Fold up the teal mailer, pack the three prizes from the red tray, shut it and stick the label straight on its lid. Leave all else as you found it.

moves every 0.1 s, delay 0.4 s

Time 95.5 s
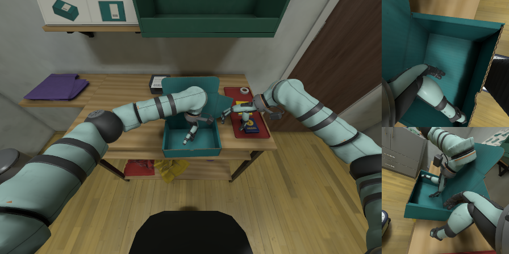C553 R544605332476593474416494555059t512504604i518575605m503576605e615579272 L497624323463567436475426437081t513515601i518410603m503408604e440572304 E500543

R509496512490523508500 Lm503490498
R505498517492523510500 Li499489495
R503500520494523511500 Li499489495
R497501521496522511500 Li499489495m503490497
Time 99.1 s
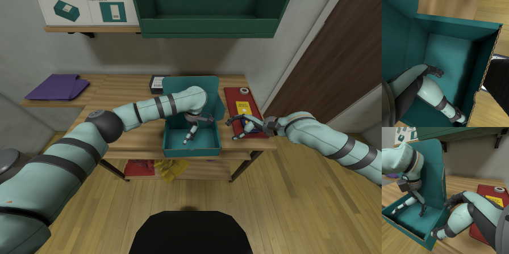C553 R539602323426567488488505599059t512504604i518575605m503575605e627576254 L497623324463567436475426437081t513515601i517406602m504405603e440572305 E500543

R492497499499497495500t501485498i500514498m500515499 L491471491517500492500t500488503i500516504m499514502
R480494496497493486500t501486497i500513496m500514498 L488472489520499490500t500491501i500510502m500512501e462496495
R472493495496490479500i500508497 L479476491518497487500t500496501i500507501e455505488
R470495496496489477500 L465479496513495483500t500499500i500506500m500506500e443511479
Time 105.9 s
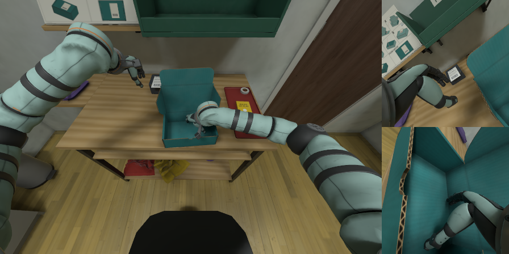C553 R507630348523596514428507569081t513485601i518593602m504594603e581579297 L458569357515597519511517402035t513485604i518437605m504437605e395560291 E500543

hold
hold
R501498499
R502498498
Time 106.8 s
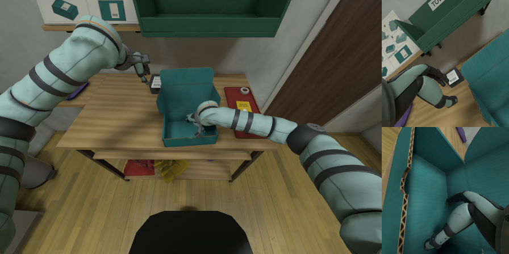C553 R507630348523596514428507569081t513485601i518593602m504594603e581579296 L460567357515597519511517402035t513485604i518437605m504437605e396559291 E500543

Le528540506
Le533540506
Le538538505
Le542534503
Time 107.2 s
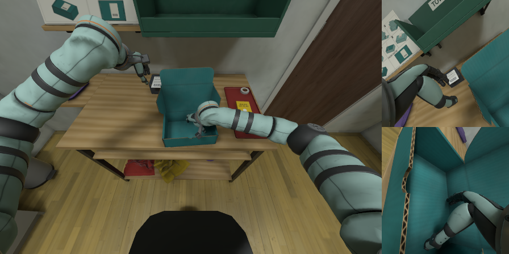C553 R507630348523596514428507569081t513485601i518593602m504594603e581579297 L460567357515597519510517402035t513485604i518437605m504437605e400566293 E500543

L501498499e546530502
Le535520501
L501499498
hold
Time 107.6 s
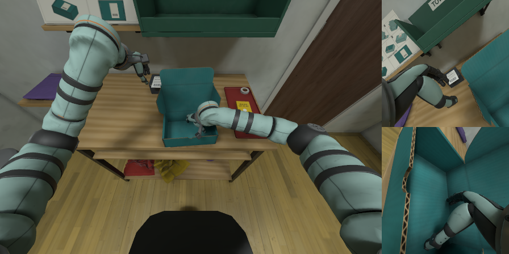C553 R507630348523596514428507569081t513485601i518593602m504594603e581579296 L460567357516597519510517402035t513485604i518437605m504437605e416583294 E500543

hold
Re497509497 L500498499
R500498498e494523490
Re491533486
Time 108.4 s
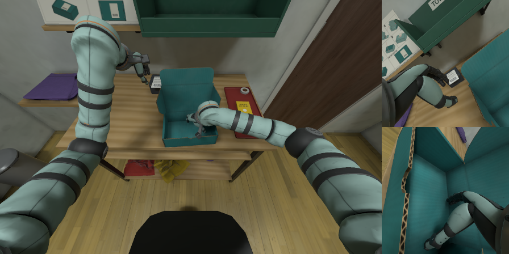C553 R507630348523596514428507569081t513485601i518593602m504594603e580588293 L460568357515597519510517402035t513485604i518437605m504437605e424588294 E500543

hold
hold
R499506501500502500500 L515499501
R498513502500503500500 L529498503
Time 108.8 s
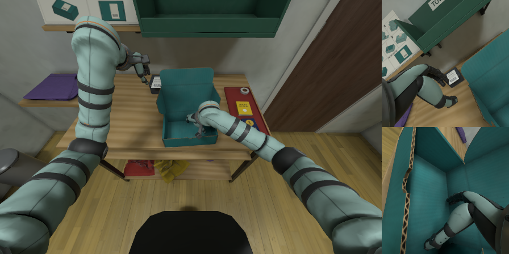C553 R507630348523596514428507569081t513485601i518593602m504594603e574599287 L460568357515597519510517402035t513485604i518437605m504437605e424588294 E500543

R499509501 L535498504500501500500
L535499505
Ri501499501m501500500 L534499507500501500500
L531499506500502500500
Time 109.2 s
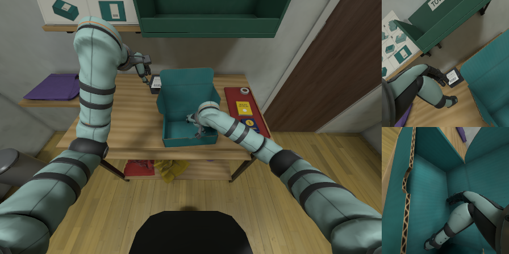C553 R507632349523596513429507570081t513485601i518593601m504594603e573600286 L464568358515597519510517402035t513485604i518437605m504437605e428587296 E500543

L518499503
L505499500
Ri502498501
L499499500
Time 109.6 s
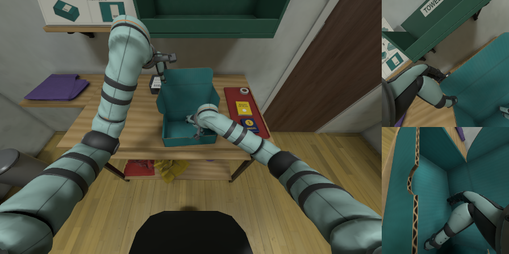C553 R506633350522596515429505570081t513485601i517594601m503594603e573600287 L479568361515597518509517402035t513485604i518437605m504437605e436584300 E500543

Lt500498500i500502500m500502500
Rm501499500 Lt500495500i500505500m500504500
Lm500504500
Li500505500m500504500
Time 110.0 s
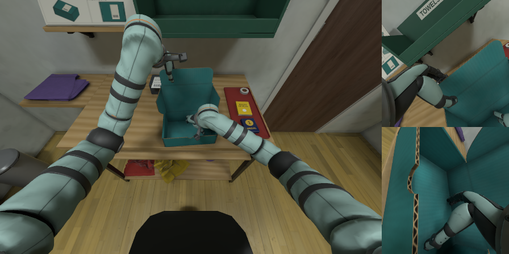C553 R506633350521597515429505570081t513485601i517594602m503594603e573600287 L482568361515597518508517402035t513485604i518437605m504437605e437584300 E500543

Lt500497500i500505500m500504500
Ri503498501 Li500505500m500504500
Lt500497500i500505500m500504500
Lt500497500i500505500m500504500
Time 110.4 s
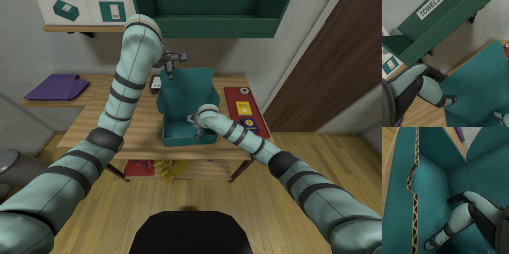C553 R506633350521597515429505570081t513485601i517594602m504594603e573600287 L482568361516597518508517402027t513481604i518441605m504441605e437584300 E500543

Lt500497500i500505500m500504500
Lt500497500i500505500m500504500
Rm500500501 Lt500497500i500505500m500504500
Ri503497501 Lt500496500i500506500m500504500
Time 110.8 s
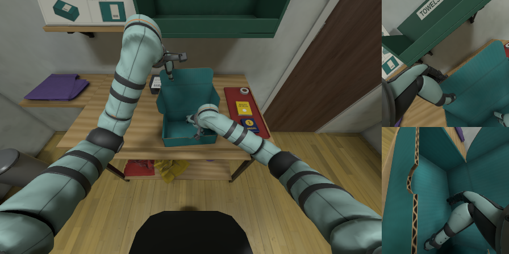C553 R506633350521597515429505570081t513485601i517594602m504594603e573600287 L482568361516597518508517402019t513478604i518447605m504445605e437584300 E500543

Lt500496500i500506500m500505500
Rm499500500 Lt500496500i500505499m500505500
Lt500496500i500504499m500505500
Rm499501500 Lt500496500m500504500
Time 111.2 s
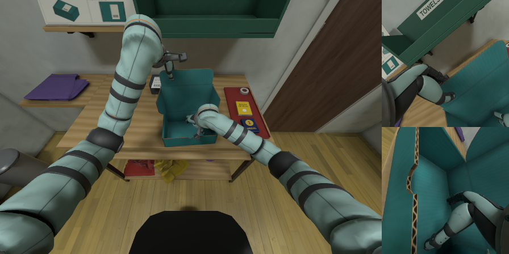C553 R506633350521597515429505570081t513485601i517594602m504594603e573600287 L482568361516597518508517402011t513474604i518452606m504450605e437584300 E500543

Lt500497499i500503499m500500499
Lt501490496i499508496m500502498
Lt502483493i498513494m500504497
Lt502482493i498513494
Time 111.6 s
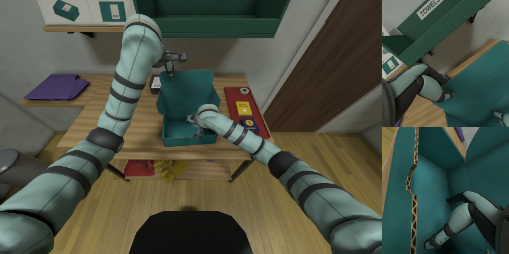C553 R506633350521597515429505571081t513485601i517593602m504593603e573600287 L482568361516597518508517402001t513471604i518457606m504456605e437584300 E500543

Rm499501500 Li497513494m500505498
Lt501482493i495513494m500504498
Ri504497501
hold
hold
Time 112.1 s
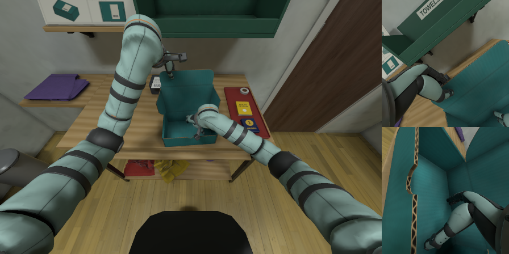C553 R506633350521596515429505571081t513485601i517593602m504593603e573600286 L482568361516597518508517402000t514469604i521459605m504458604e437584299 E500543

Ri504497502
hold
hold
hold
Ri504496501
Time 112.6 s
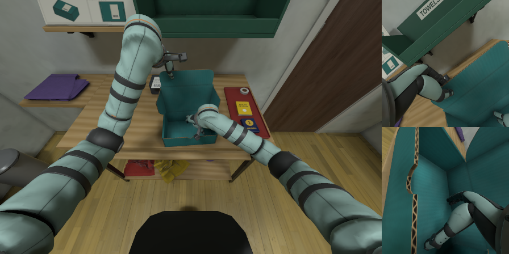C553 R506633350521596515429505571081t513485601i518594602m504594603e573600286 L482568361516597518508517402000t513468604i517458605m503457604e437584299 E500543

hold
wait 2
Rm498501500
L498499500
hold
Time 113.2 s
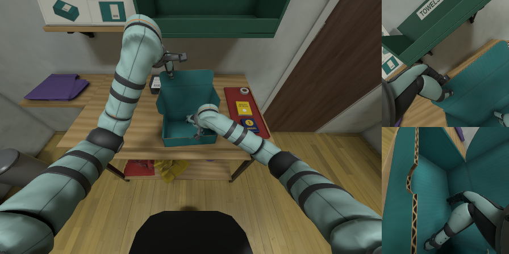C553 R506633350521597515429505571081t513485601i518594602m504594603e573600286 L482568361516597518508517402000t513468604i517458605m503457604e437584299 E500543

hold
L498502499510500501500
Ri504495502 L499504498519501502500
L499507494522501502500
L499510491522500502500
L499513491522500502500
L500516493522501502500
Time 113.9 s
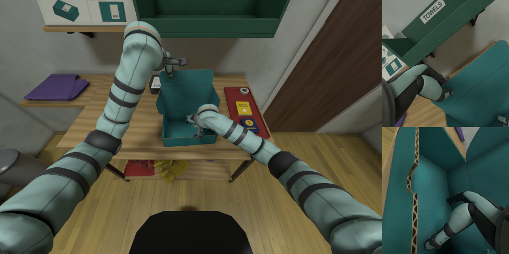C553 R506633350521596515429505571081t513485601i518594601m503594603e573600287 L482568362514594532507531405000t513468604i517458605m503457604e433587298 E500543

Ri503494503m499499500 L499519496522501502500e471514482
L499521499521500502500e473511482
Ri503493503m501499500 L500522500521500502500e478511482
L499521500522501502500e482510483
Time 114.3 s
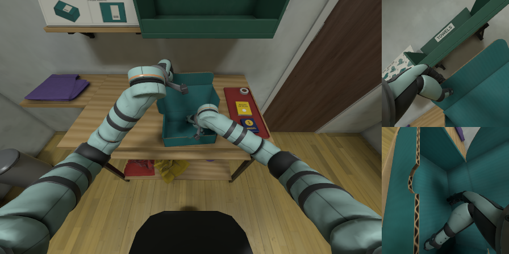C553 R506633350522596515429505571081t513485601i518595601m502595603e573600288 L482570359512578561506561421000t514465603i517456606m503455605e422595291 E500543

L499522501522501502500e486510485
Rm501500500 L499522503521500502500e492509487
L499523504521500502500e497508489
Ri503493502 L499523504520501502500e500508492
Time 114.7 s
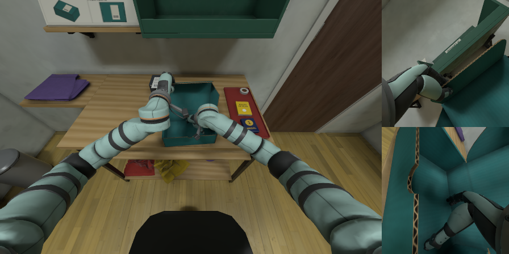C553 R506633350521597515429505571081t513485601i518594602m503594603e573600287 L482576358511553584504584446000t514466603i518455606m503454605e413599284 E500543

L499517503512501501500
L500510502
hold
hold
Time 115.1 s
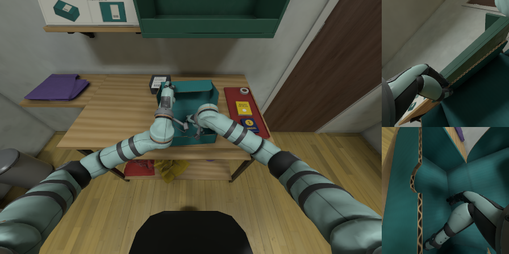C553 R506633350521597515429505571081t513485601i518594602m504594603e573600287 L482583359509523597501597477001t513466604i518454606m503452606e411602280 E500543

L500500494493501500500t502488495i499513495m501508497
L501494488489501499500t500496499i500505499m500503499
L501488486485500498500t500501500i500499500m500499500
L501483485481500498500t500501500i500499500m500498500e503499502
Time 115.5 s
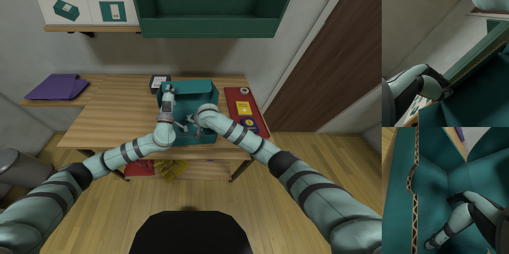C553 R506633350521597515429505571081t513485601i518594602m504594603e573600287 L482584360509518598501598482001t513466603i518454607m503451606e412603279 E500543

R501505499 L500480486477500498500t500502500i499498500m500497500e507497506
L498480488475500498500t500503500i499498500m500497500e514499508
L488482490475500498500t500506500i499494499m500495500e511499507
L475484492476501498500t500512501i500488499m500491500
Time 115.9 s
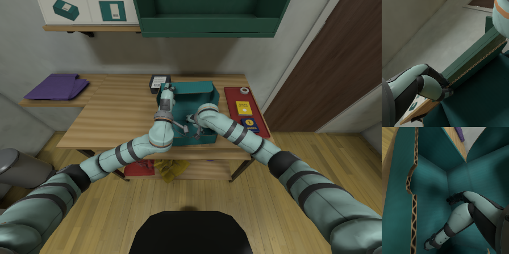C553 R506632350521597515429505571081t513485601i518593602m504594603e573600287 L483579353510537592503592462004t513467604i518452607m503450606e411603278 E500543

Ri502493503 L462488494479504498500t499517501i501485499m500487500
L453493497481507497500t499520500i501483499m500484499
L451497500483513495500t500519500i500484499m500484499
L453501502485518492500t500511500m500490500
